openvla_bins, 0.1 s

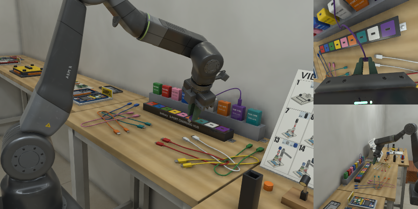R 124 35 934, -9 73 67, 52 61 -59, 15. Base. Camera 385, 4 -95 -29

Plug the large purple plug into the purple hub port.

137 127 127 136 135 109 1 128 128 128
